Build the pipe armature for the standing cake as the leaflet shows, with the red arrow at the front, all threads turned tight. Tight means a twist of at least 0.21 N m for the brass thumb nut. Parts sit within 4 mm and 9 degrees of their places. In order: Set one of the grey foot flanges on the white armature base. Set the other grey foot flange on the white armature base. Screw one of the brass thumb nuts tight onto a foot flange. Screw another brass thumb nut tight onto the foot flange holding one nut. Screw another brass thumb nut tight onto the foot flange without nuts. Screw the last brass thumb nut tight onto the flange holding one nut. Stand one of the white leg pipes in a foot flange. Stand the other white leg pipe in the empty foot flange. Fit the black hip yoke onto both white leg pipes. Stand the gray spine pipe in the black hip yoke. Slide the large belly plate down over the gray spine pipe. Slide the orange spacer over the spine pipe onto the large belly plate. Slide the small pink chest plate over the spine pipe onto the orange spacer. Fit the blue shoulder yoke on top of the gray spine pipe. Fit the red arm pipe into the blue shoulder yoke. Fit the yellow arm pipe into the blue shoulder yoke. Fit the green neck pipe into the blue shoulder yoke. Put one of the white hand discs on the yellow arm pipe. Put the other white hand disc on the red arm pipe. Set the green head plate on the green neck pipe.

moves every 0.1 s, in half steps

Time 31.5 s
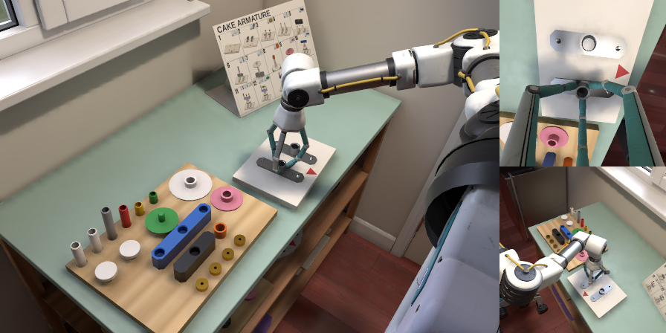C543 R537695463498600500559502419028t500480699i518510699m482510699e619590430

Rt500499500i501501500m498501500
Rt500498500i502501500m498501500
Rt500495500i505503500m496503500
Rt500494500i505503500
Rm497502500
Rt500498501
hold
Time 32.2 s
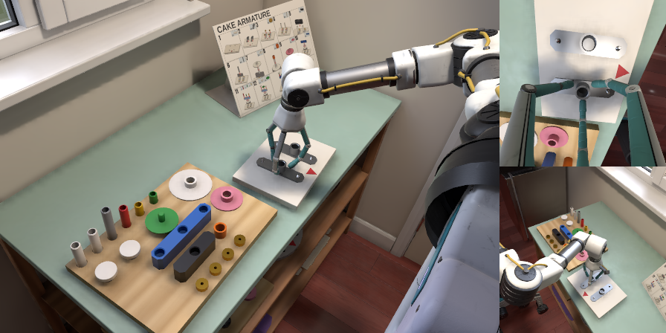C543 R537695463498600500559502419043t500472700i524513699m476514699e619590430

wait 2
R501484497
R500468496500498500500t500502500i499500501m501499501
R494446485500492500500t500504499i496498500m503498500
R486432467500482500500t500508498i491495498m509495498
R472430438500470500500t500500501i499500500m501500500
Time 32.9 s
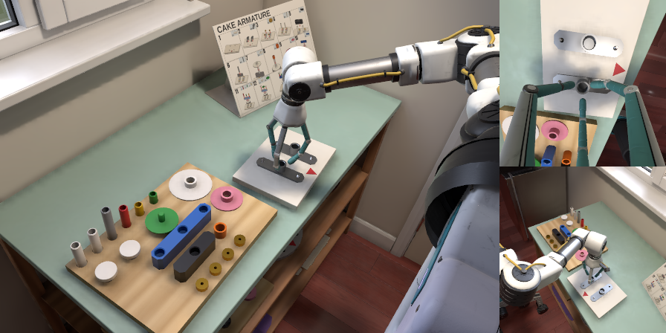C543 R537689462498600500561502421033t500477699i519511699m480512699e620588430

R464438415502460499500t500497501i503502501
R458454400501452497500m496502501e491492505
R455466394501450497500
R455478394499450498500
R454484397500450500500
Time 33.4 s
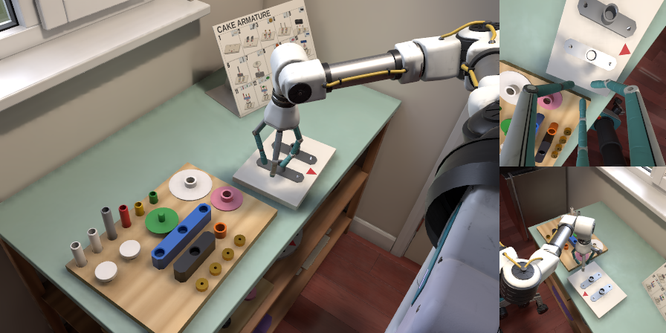C543 R529681445499600501581501442038t500474700i522513700m478513699e619587430

R457490398500450500500
R455494399500450500500
R457498398499450498500
R456502396499448498500
R456508396499448498500
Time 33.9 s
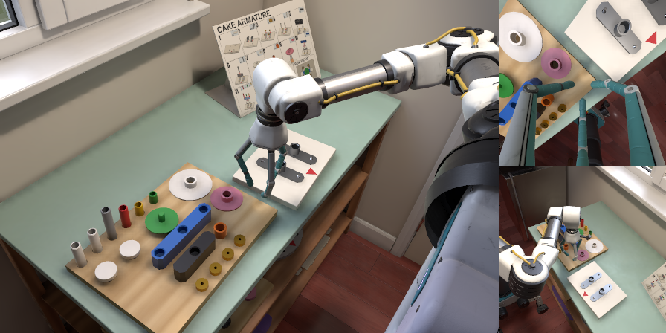C543 R521680426499600500596501472039t500474700i522513700m478513699e612591432

R455514394500450500500
R456520396500452500500
R456526401500456500500
R464530415500464500500
R470534430500472500500e453530498
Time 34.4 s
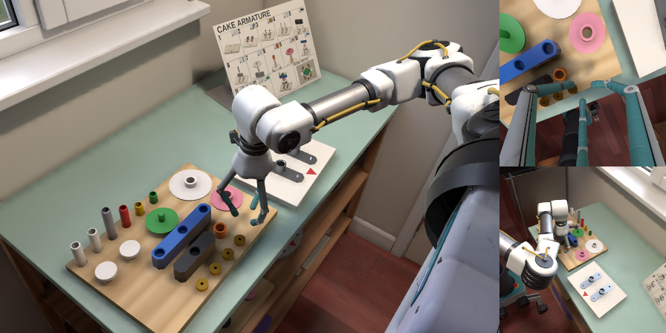C543 R514683408500600500600500501039t500474700i522513700m478513699e600599433

R479532450500480500500
R486530467
R494524481500494500500
R498518488
R499510494
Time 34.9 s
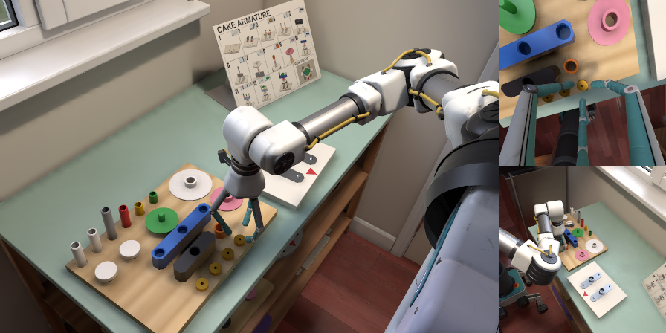C543 R510690400500600500599500512039t500474700i522513700m478513699e595603432

R500506496
hold
hold
hold
hold
R501508497
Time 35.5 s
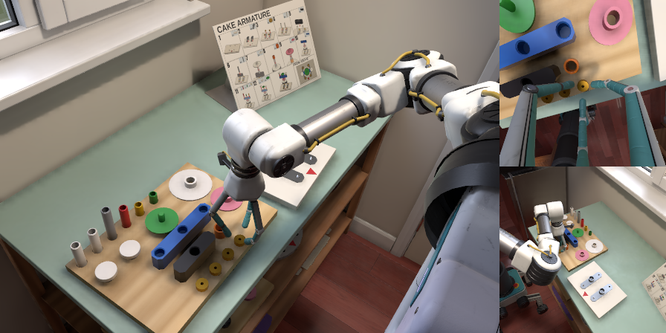C543 R510691400500600500599500512039t500474700i522513700m478513699e594603432

R501518497
R501530497
R499534498
R499530498
R499520498
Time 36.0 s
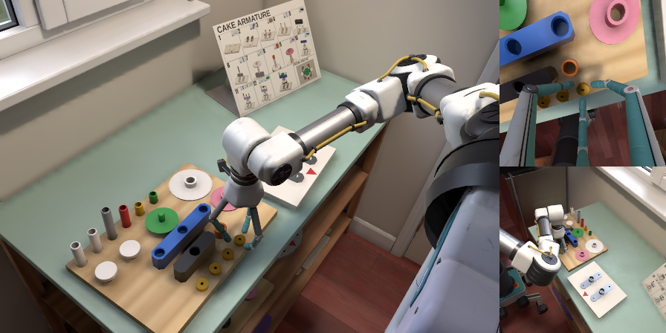C543 R510697400500600500599500512039t500474700i522513700m478513699e594606431

R499512498
R501504497
hold
R501498497t500503500i497498500m502499500
Rt500509500i496497500m507496500
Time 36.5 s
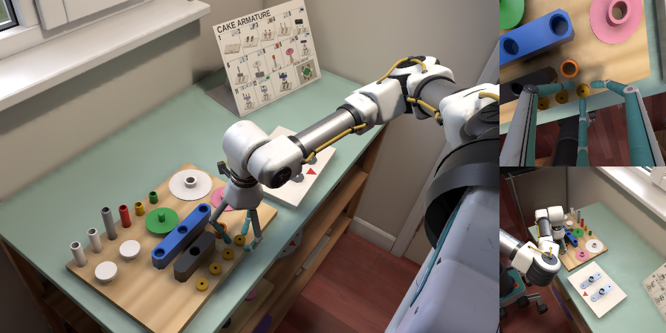C543 R510698400500600500599500512035t500476700i520512700m479512699e594606431

Rt500505500i495497500m509495500
Rt500505500i495497500m504498500
Rt500504500i495497500m499500500
Rt500504498i495497498m504497498
Rt500507497i491495496m512493496
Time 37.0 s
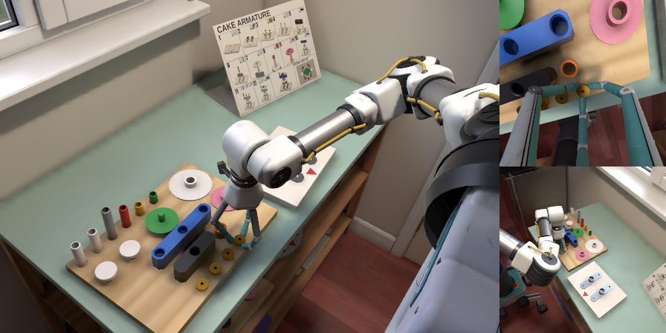C543 R510698400500600500599500512024t500482699i516510700m484509699e594606431

Rt500506498i493495497m511494497
Rt500507498i492495497m511495497
Ri491495497m510495497
hold
hold
R501482497
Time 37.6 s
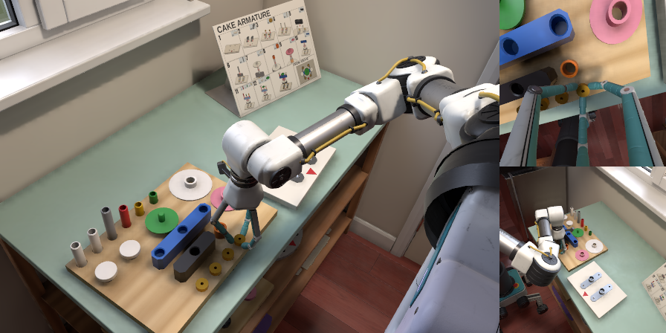C543 R510698400500600500599500512023t500482699i516509699m485509699e594606431

R504466503500504500500
R521446525500510500500
R538434552500520500500
R561434581500528500500
R575440602500534500500i490495496
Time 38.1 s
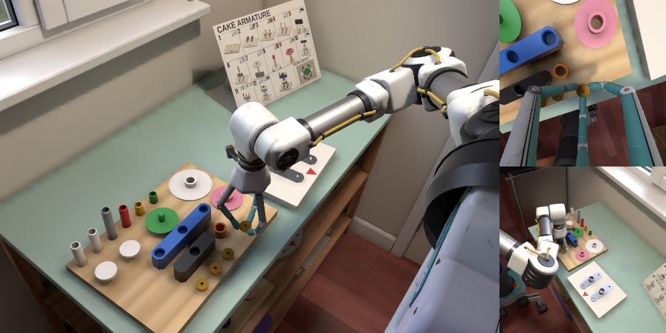C543 R513691405500600500600500506023t500482699i516509699m485509699e601600432

R586454614500540500500t500508498i489494496m512493496
R590464621500542500500t500510497i487493495m513493495
R592472625502546499500m514492495
R593478627502546499500
R593484627502548499500
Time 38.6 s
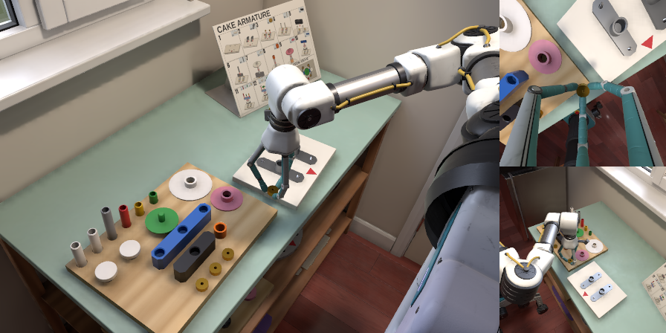C543 R529683427500600500598500479022t500483699i516509699m485509699e620587430

R593490627500548500500t500506498i491495497m510495496
R593496627500546500500
R590502626502544499500
R587508619502540499500m510495497
R582516610502536499500
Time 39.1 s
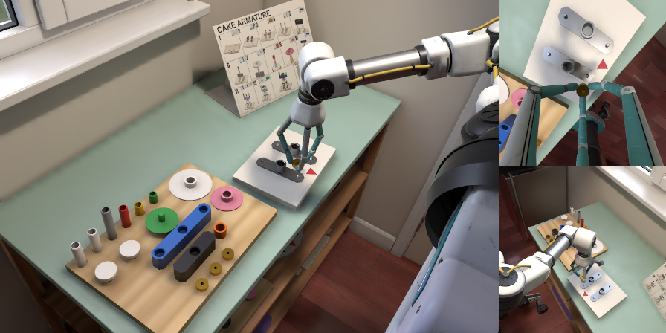C543 R548683455500600499586500448022t500482699i516509699m485509699e631580426

R570522594502530499500
R558526575502524499500
R542526555
R529526536502510499500
R516524521
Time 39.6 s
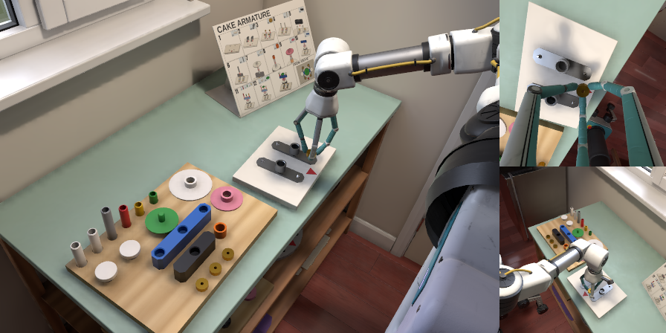C543 R558687469500600500577500436023t500482699i516509699m485509699e632580425

R510520510
R504512503
hold
hold
hold
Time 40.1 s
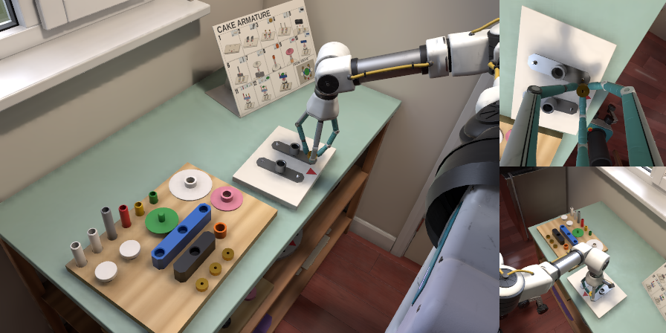C543 R560691471500600500576500435023t500482699i516509699m485509699e631581425

R501498497
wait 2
R502498503
R503498510
R504500516
R503500517
R503500514
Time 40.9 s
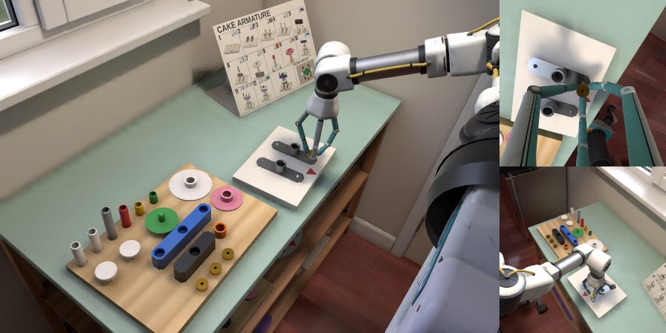C543 R560692474500600500576500435023t500482699i516509699m485509699e630581426

R502500512
R501502506
R501504502
R502508499
R501510497
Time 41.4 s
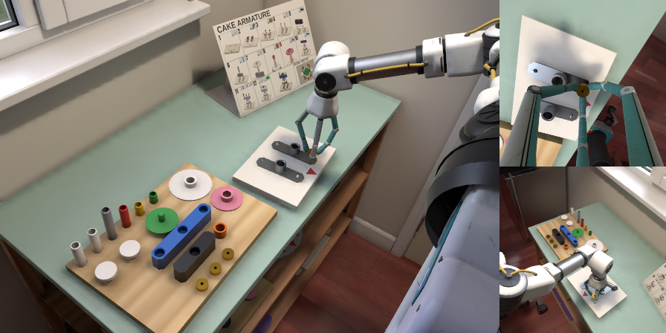C543 R561692476500600500576500435023t500482699i516509699m485509699e630582426

R501510497
R500510496
Rt500506499m511495496
R501502497
R501498497501500502500
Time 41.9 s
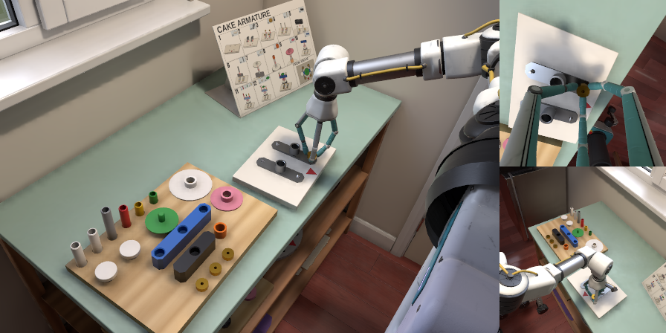C543 R561695475500600500576500435022t500483699i516510699m485509699e629583426

hold
hold
hold
R501498497500546500500t500507498i489494497m513494496
R499498498500590500500t500509497i487493495m515493494
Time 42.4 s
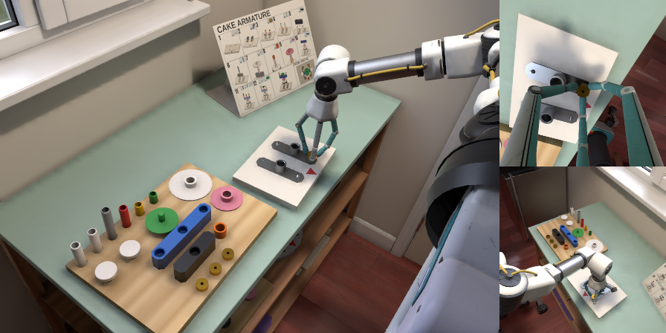C543 R561695475500600500574500432022t500483699i516509699m485509699e629583426

R500498500500628500500t499511497i485492495m516491494
R502498499500644500500t500510497i485493495m515491495
R502498499500652500500i484493494m515490494e497500502
R502498499500654500500i485493495m514491495
R501498497500654500500
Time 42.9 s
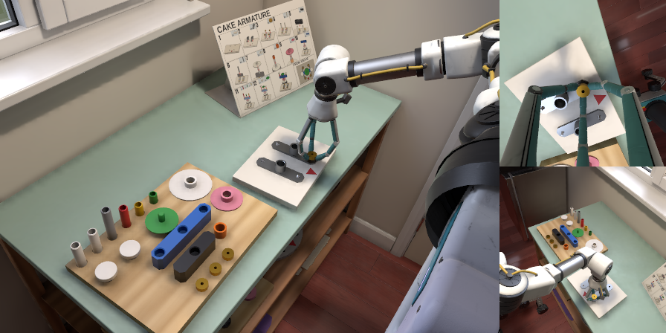C543 R561695476500600500492500400022t500483699i516509699m486509699e629583426

R501498497500654500500
R501498497500654500500
R501498497500656500500i485493495
R501498497500656500500
R501498497500654500500
